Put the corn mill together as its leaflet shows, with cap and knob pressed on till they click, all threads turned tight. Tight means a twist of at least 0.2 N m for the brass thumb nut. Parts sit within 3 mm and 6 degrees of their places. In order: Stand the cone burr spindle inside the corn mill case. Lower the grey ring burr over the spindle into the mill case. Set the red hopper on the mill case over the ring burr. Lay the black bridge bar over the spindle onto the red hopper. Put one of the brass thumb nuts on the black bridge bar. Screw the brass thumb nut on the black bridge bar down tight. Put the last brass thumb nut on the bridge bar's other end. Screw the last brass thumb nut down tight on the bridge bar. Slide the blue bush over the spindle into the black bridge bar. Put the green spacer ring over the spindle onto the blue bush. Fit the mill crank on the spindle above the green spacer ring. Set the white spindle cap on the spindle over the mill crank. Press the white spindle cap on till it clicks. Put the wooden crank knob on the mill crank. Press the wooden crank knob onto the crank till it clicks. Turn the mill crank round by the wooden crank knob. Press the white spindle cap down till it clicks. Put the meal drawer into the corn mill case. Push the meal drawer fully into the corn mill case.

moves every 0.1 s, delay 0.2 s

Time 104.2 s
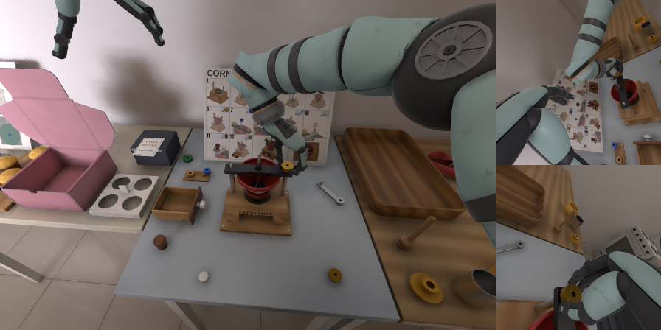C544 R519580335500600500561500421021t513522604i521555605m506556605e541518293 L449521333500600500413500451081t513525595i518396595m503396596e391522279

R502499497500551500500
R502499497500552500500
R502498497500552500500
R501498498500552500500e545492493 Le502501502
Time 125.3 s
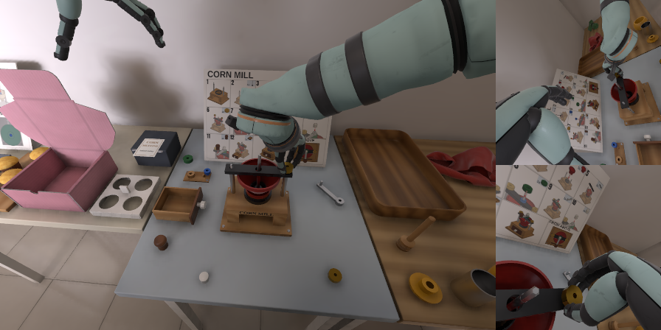C543 R519581336500600500578500563019t506523604i520554605m505555605e555500285 L449522334500600500413500451081t513525595i518396595m503396596e391522280

hold
Rt514532485
hold
R501498499500506500500
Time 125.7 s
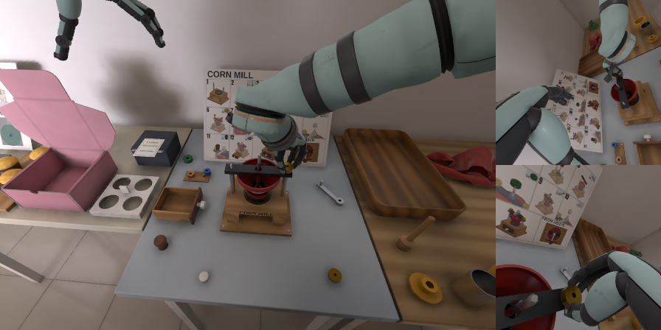C543 R519581336500600500580500560018t507523604i520554605m505555605e555500285 L449521334500600500413500451081t513525595i518396595m503396596e391522280

R500498500500515500500
R500499500500516500500t514532485i497482493
R500499500501509500500
R500498500
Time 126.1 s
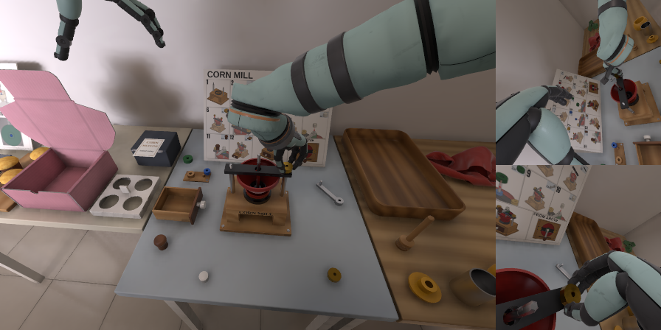C543 R519581336500600499588500547017t507524603i521554605m505554605e551501286 L449521334500600500413500451081t513525595i518396595m503396596e391522280

Rt517532485i495482493
hold
Li500501501m500500501
Lt500497502i500504503m501502502
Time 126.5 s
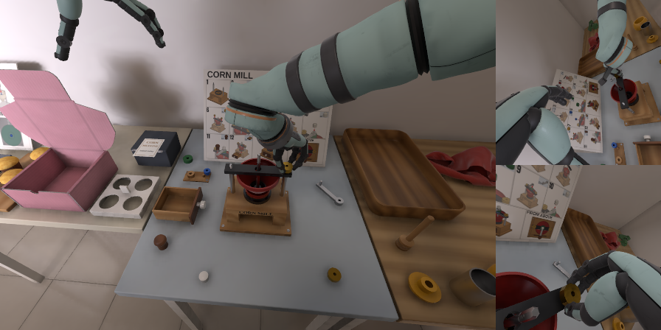C543 R519581336501600500589499545017t507524604i521554605m505554605e551501286 L449521334500600500413500451081t513525595i518396595m503396596e391522281

Rt518532484i496481492 Lt501492505i501509507m501507505
Lt500488507i502510507m502512507
Lt499488507i502511507m502512508
Lt500492504m501509505
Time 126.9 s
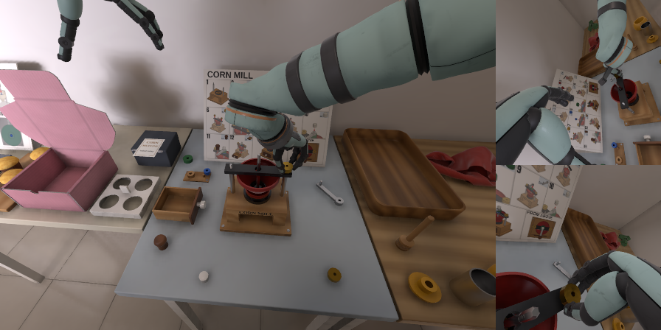C543 R519581336501600500589499546018t509523604i520555605m505554605e551501286 L449521334500600501413500451081t513519599i519402600m504401600e391522281

hold
Rt517533483m500486493 Li500502501
hold
R500499499500500500500
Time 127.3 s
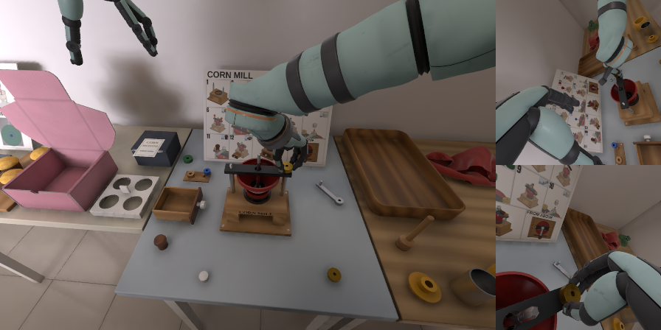C543 R519581336500600500589500546018t509523604i519555605m505553605e551501286 L449521334500600501413500451081t513511603i520412605m505410605e391522281

R500499500
hold
hold
hold
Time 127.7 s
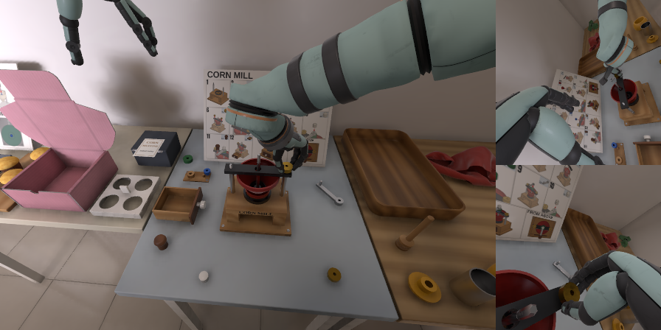C543 R519581335501600500589500546018t512523604i518556605m506553604e551501286 L449521334500600501413500451081t513511603i520411604m505410605e391522281

hold
R498498503t511527488i499483494m499490495 Lt500492502i500502501m500503500
R498497504500502500500t505511497i500493498m499496498 Lt500486502i500508501m500508500
Rt500499500i500501500m500501500 Lt500483501i500512501m500513500
R498495504t501499500 L501501499t500487500i500512500m500513500
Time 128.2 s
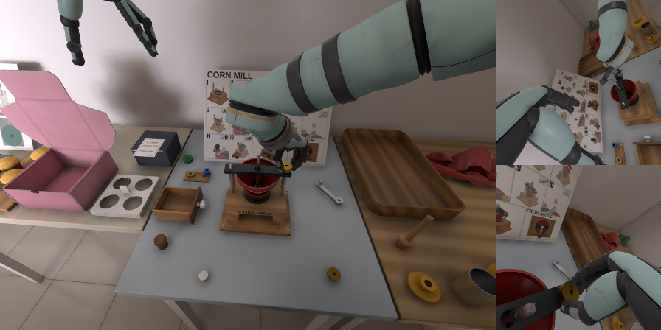C543 R519581335501600499589500545019t512523604i518556605m506553604e551501287 L449521334500600501413500451080t513505604i520414605m505413605e391522281

R499486502t502499500i500502500m501501500 L509508495t500490499i500510499m500512500
R501479501t502499500i500502500m500501500 L520516490t500495500i500510500m500511500
R508478501t501496500i500505500m500504500 L529523485500501500500t500496500i500505500m500505500
R518482504501499501500t501495500i501506500m500507500 L535527482t500497500i500501500m501500500
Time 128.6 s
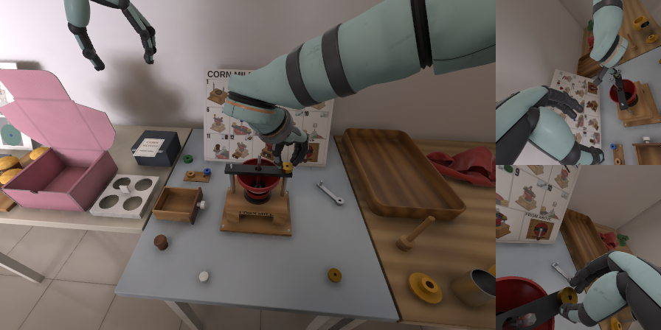C543 R519576336501600499590500545023t512521604i518558605m506555605e551499284 L453526332500600500413500451050t513491604i520428605m505428605e391524280

R531488509501498501500i501503500m500506500 L538529483500501500500t500493500i500501500m500501500
R541492513500498500500t500498500m499504500 L538531484t500499500i500502500m500502500
R545495515500497500500i501500500 L537531484500501500500t500496500i500503500m500503500
R545497515500497500500 L536530483500502500500t500503500i500501500
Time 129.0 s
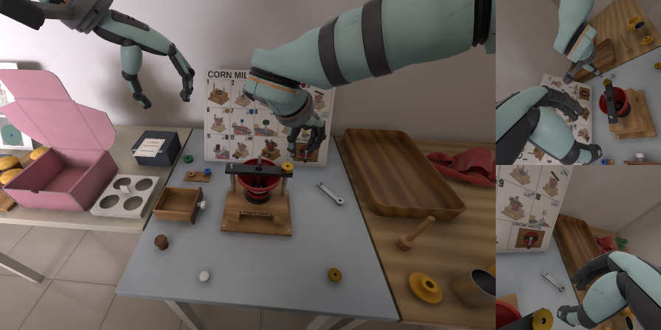C543 R531571340500600500589500547033t513516604i519563605m506562605e561497282 L468539325500600501412500452043t513486604i520431605m505431605e392529284

R545498515500498500500 L536530483
R546499515500498500500 L536531483
R546501515500497500500e532514500 L536531483500501500500
R544503514501497500500e530516501 L536530483
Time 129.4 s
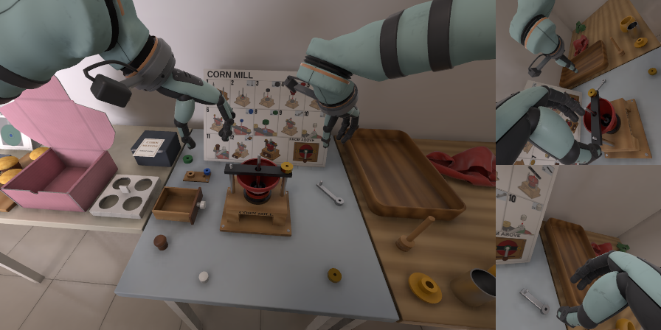C543 R551570347499600499587501550034t513516604i520563605m505562605e574498280 L484554318499600501411500454044t513488604i520432605m506432605e397534289

R537506512e521513501 L536530483500501499500
R527508508500499499500 L535531483
R514505504 L534531483500501500500
L534531483500502500500
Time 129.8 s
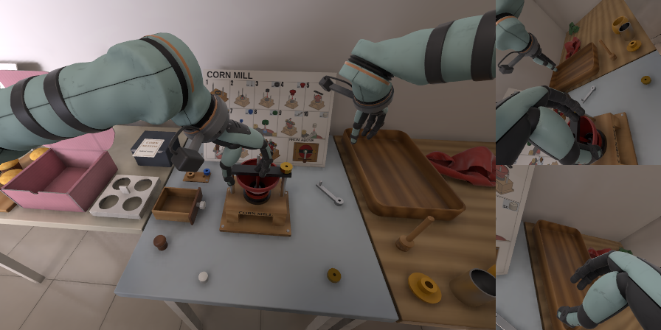C543 R567574353499600499585501553034t513516604i520563605m505563605e583503280 L500568311499600500411500455044t513489604i520432605m506432605e407540296

R499498498501500500500 L534530484
L534530484500501499500e532524510
L534531483e533526507
L534532483e534525505
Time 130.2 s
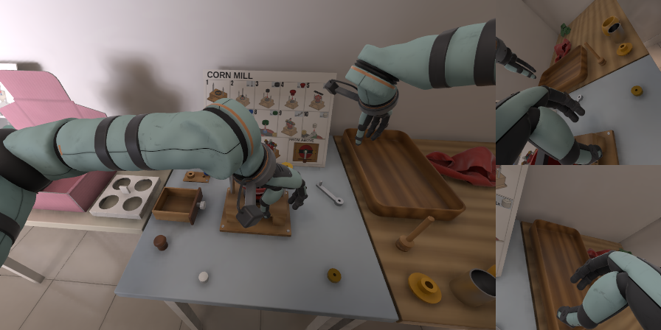C543 R568574353500600500585500553034t513516604i520563605m505563605e585504280 L516582304499600500410499457044t513489604i520432605m506432605e422548301

L534531484500501500500
L533532484
L533532484501501499500
R499498499 L532532485
